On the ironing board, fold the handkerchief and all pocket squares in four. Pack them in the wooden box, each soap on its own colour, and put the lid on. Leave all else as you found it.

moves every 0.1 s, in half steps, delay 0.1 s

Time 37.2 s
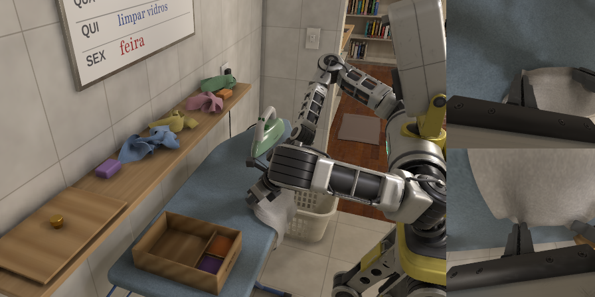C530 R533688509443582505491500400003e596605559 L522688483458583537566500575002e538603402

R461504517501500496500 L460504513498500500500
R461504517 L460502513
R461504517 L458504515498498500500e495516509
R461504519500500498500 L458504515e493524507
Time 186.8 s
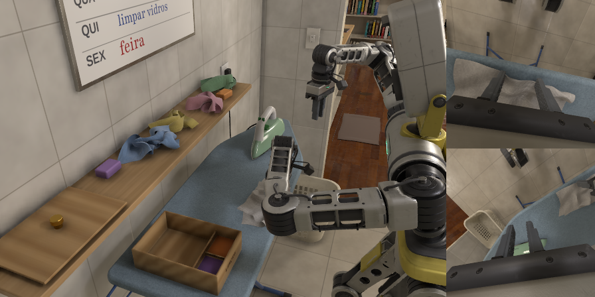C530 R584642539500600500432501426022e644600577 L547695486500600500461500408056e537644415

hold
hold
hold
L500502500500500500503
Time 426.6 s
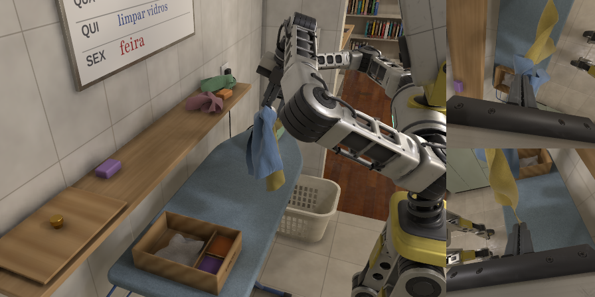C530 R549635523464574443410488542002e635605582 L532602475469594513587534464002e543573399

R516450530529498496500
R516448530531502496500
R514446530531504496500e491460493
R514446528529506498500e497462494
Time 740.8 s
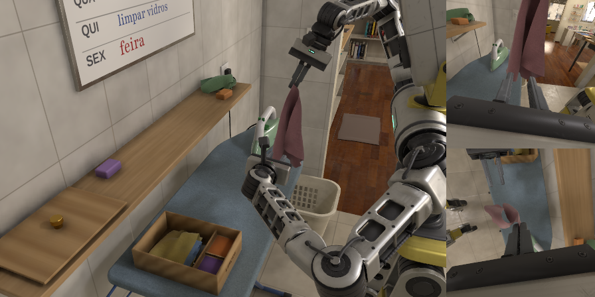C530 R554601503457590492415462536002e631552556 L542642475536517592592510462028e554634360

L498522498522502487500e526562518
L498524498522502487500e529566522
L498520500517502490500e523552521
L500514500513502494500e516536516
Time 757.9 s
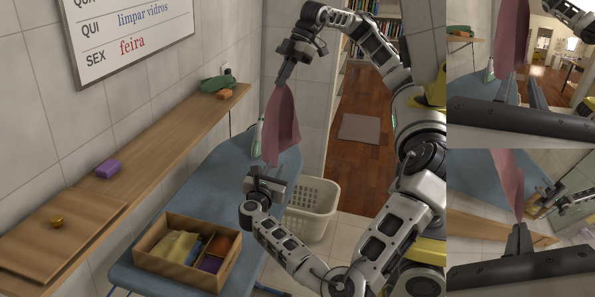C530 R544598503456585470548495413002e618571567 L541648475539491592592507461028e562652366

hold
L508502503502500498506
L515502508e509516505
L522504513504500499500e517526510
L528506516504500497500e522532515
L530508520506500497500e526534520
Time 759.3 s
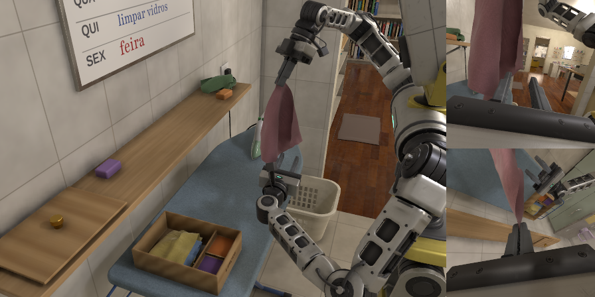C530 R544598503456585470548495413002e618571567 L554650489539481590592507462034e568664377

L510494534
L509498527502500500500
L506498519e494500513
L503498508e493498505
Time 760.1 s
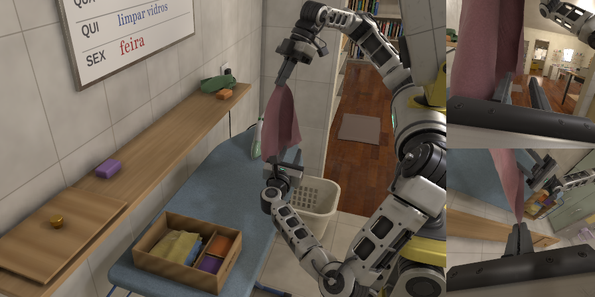C530 R544598503456585470548494413002e618571567 L557649497539479590592506462034e567666383

L501498506
L505496511
L508496513
L508496515
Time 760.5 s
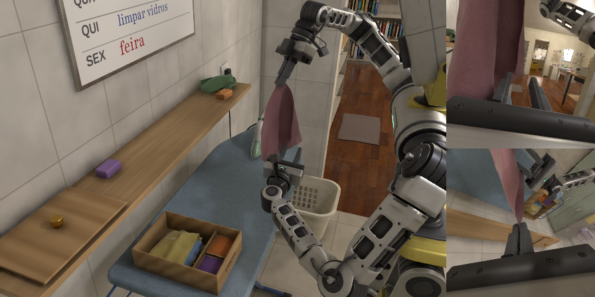C530 R544598503456585470548495413002e618571567 L558648499539479590592506461034e566666384

L508494517
L508494517
L506496515
L505496511
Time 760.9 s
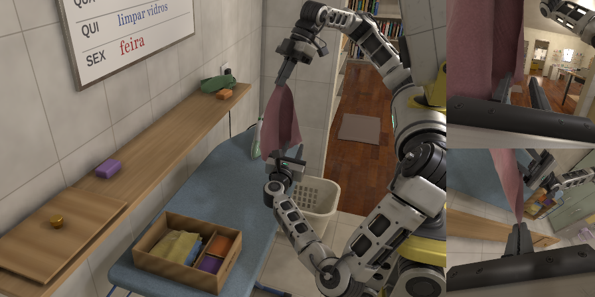C530 R544598503456585470548495413002e618571567 L559647503539479590592506461034e566667387

L503498508
L501498504
hold
hold
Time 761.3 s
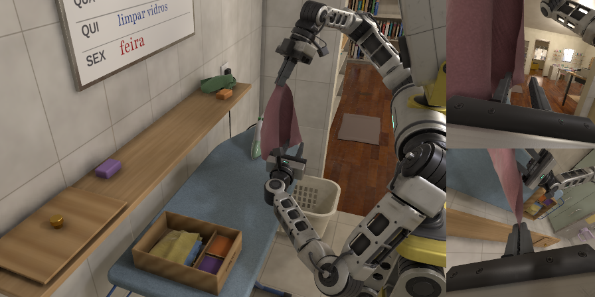C530 R544598503456585470548495413002e618571567 L560646504539479590592506462034e566667388

hold
hold
L500500500500500500495
hold
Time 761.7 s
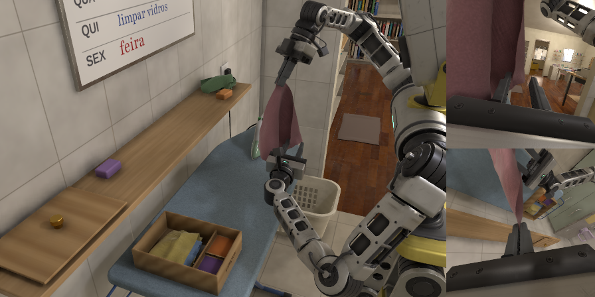C530 R544598503456585470548495413002e618571567 L560646504539479590592506462034e565667388

L500500500500500500495
hold
L500500500500500500495
hold
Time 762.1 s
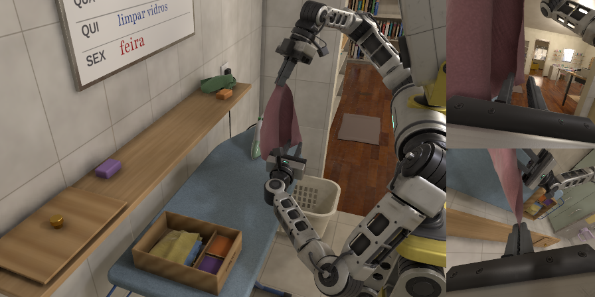C530 R544598503456585470548495413002e618571567 L560646504539479590592506462019e565667388

L500500500500500500495
hold
L500500500500500500496
hold
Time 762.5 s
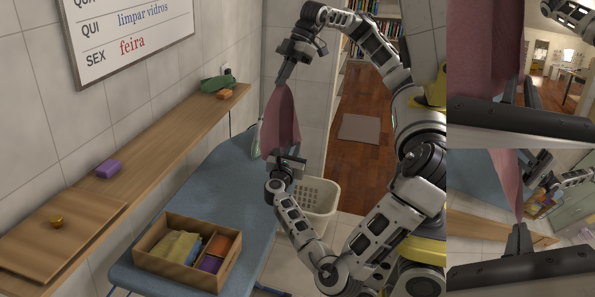C530 R544598503456585470548495413002e618571567 L560646504539479590592506462010e565667388

L500500500500500500497
hold
L500500500500500500497
hold
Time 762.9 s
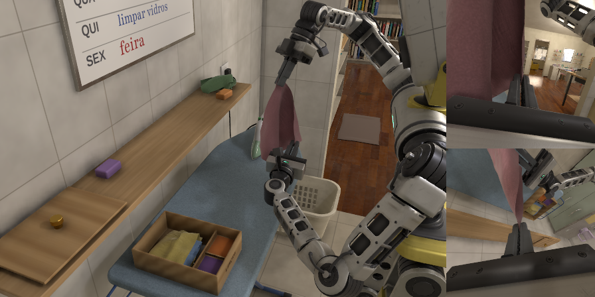C530 R544598503456585470548495413002e618571567 L560646504539479590592506462002e565667388

hold
hold
hold
L500500500500500500505
hold
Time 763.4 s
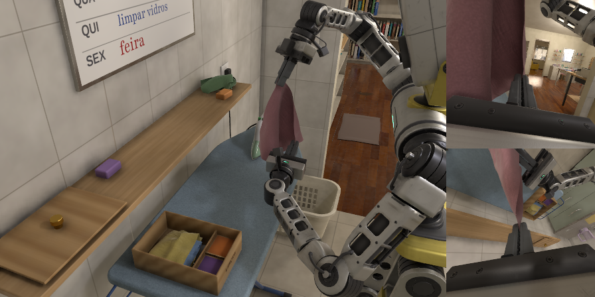C530 R544598503456585470548495413002e618571567 L560646504539479590592506462002e566667388

hold
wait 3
R502500500500504500500 L500500498
R504500501500510500500 L501500496498500502500
R506500501500518498500 L501500494
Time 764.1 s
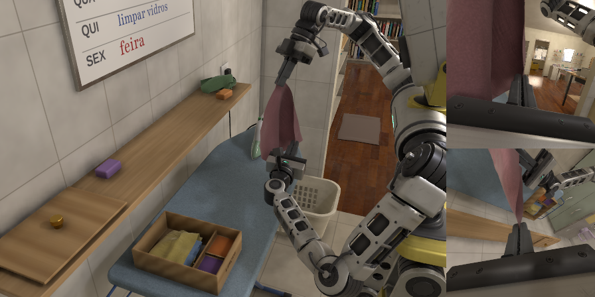C530 R544598503456585471547494412002e618571567 L560646504539479590592506462002e566667388

R506500503501524496500 L501500492496500501500
R506500503502528498500 L501500490496500501500
R508502503500530498500 L499498490496500503500
R509502505501530496500e510476487 L499496490494500503500
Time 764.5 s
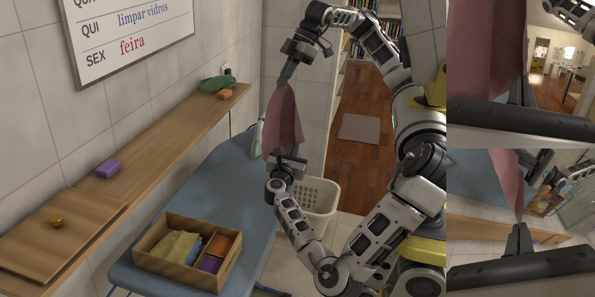C530 R545598504453586479532494405002e619568566 L560646502539482590592507461002e565665386

R509502505501530496500 L499498490494500501500
R512502504501530496500 L500496488496500501500
R512502504501530496500 L500496488496500503500
R509500505501532496500 L500496488494500503500
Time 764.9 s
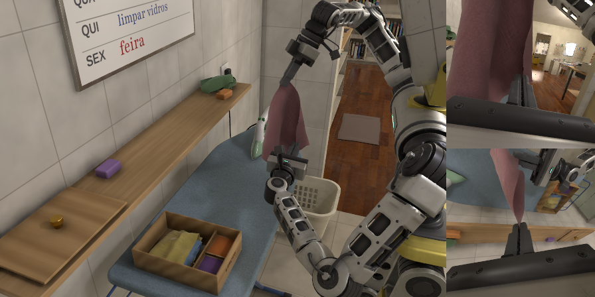C530 R547599505451587490509494401002e621564563 L560646500539486591592507461002e563663383

R509502505501532496500 L500496488494500503500
R511502506501530496500 L498496486494500503500
R511502506501528496500 L500496486494500503500
R511502506501530496500e505478480 L500496488494500503500
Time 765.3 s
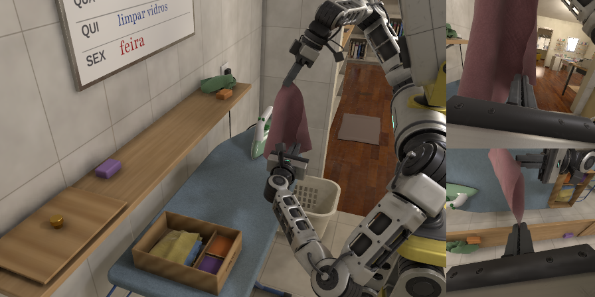C530 R550599506453588502485494401002e621560560 L560645497540492591592507461002e561660379

R514502504499530496500 L500496486494500503500
R514502504499530494500 L498496484492498503500
R513504506497528494500 L498496484489498505500e483466476
R511504506495528493500 L498494484487500506500
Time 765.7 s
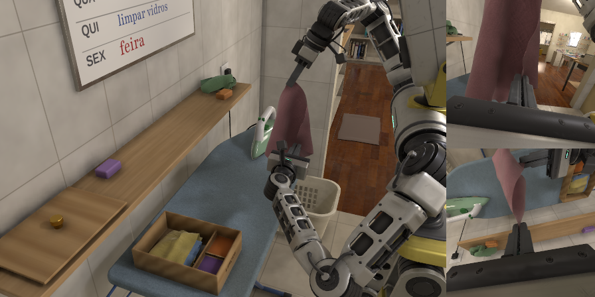C530 R552599507458590511463495407002e621556556 L559644494539498592592507461002e559656375

R513504506495530493500 L498494484487500506500
R514506504495530493500 L496494481487498506500
R514508504495528495500 L497492479485500506500
R513508506495528495500 L497492479485500506500
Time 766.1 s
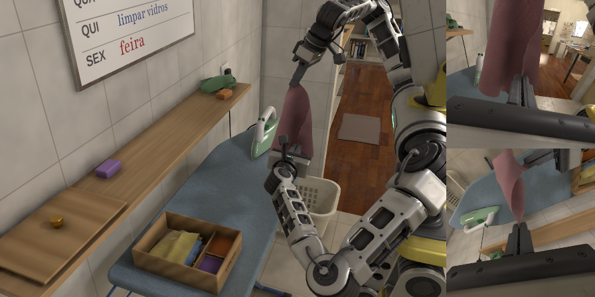C530 R555600508465592517443493418002e621554554 L559643490538508592592508461002e555648370

R515508508495530493500e503490490 L496492481485500506500
R515508506493530493500e505490491 L497492479485498506500
R516508504493528493500 L497492479485498506500
R513510506493528493500 L496492481485500508500
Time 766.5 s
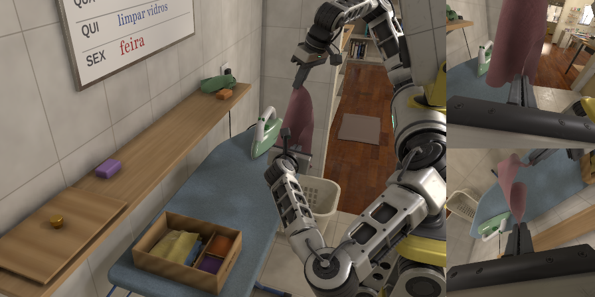C530 R558602509473594519426493433002e622552552 L558641486537521591592508461002e552640366

R513510506493530495500 L496492481483500508500
R515510506491530495500 L496492481483498508500
R516510504491528495500 L498492484483498508500
R514512504488528496500 L498492484481498510500
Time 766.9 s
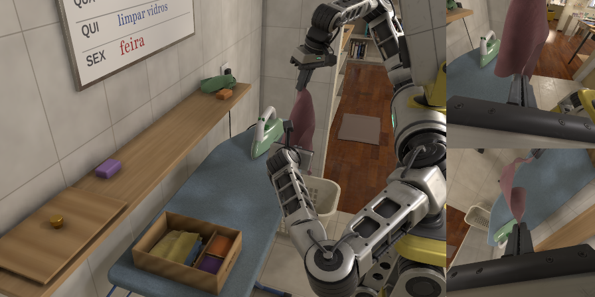C530 R562604510482597518413493451002e622552552 L557639481534534588592509461002e551632363

R514514504488530496500 L498494484481498510500
R516516504486530498500 L498494486478498511500
R514518504486528498500e517504512 L498492486478498511500
R514518504486528498500 L498492486478498511500
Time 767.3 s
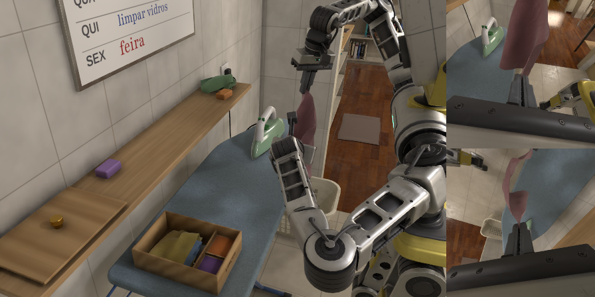C530 R565607511487598513404491472002e623554555 L557638478530549582592510461002e548625362

R514518504486528500500 L498492484476496511500e487462506
R514522504486528500500 L498492486476496511500e484462512
R514524504486526500500 L498494488476498511500e484468516
R512524504488526500500 L498494488476498511500
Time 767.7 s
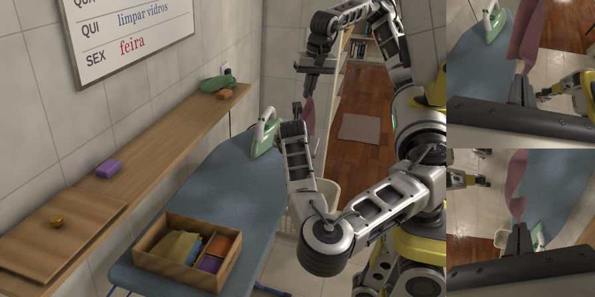C530 R568612512490599504401490494002e627555558 L556636474522565573592511462002e546617364

R512524504488526500500e510520528 L498494488476498511500
R512526504488522502500e508530533 L499498490476498511500
R510530503487520504500 L499498492474496513500
R510532503487518504500 L499498492472496512500
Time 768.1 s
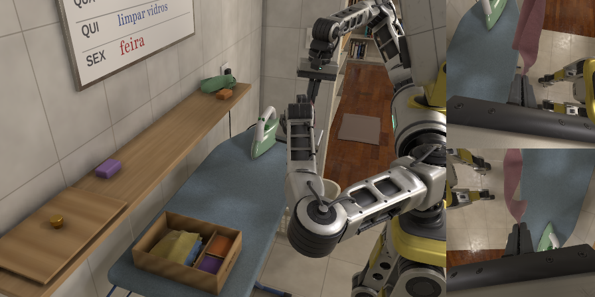C530 R570617513489599497402489514002e630560563 L556635472515578561591512461002e542611369

R510534503487516504500 L499498492472496512500
R508538503489514505500 L497498492472496512500
R508542503489514505500 L497500492472496512500
R508540503491514505500 L499500492474496511500
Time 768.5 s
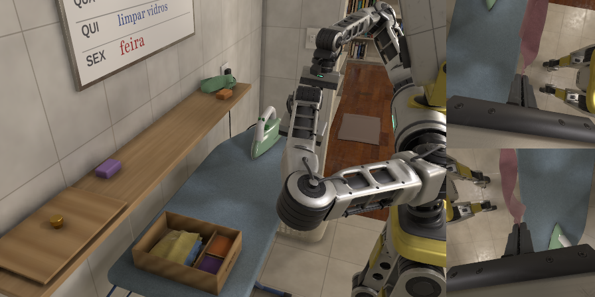C530 R572625513484598490405488527002e633565568 L555634470505590543591513461002e538603378

R508538503491512505500 L499500494476496511500
R506530501493508505500 L499498496483498510500
R504520503496506503500 L499498496487498506500
R500510500
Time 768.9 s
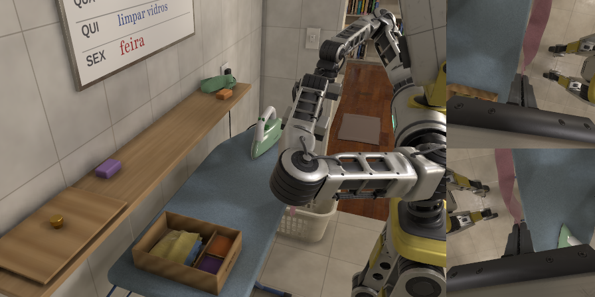C530 R574633514479597485408486536002e636571572 L555634469496596527591514461002e537597386

hold
R500500500
hold
hold
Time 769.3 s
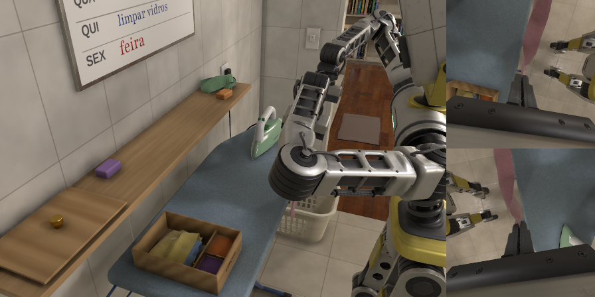C530 R574635514479596484408486538002e636572573 L555634468495597524591514462002e536596387

hold
hold
hold
hold
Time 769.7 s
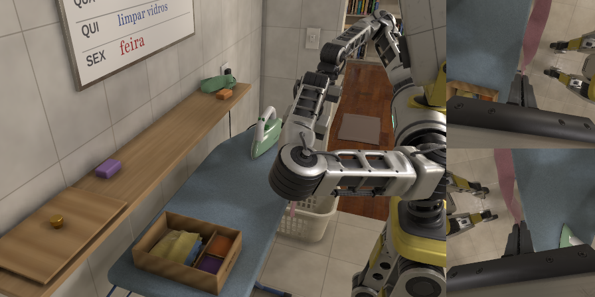C530 R574634514479596484408486538002e637572573 L555634468495597524591514462002e536596387

hold
hold
hold
R502510500 L502510500
R504522499500502500500 L504522499
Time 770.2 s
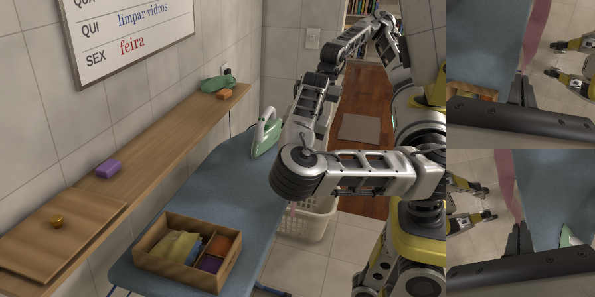C530 R574634514479596484408486538002e637572573 L555634468495597524591514462002e536596387

R504534499 L504534497
R506542499e489524511 L504542497
R506548501500500502500e488534515 L504550497
R502550502e488530513 L502552498502502502500
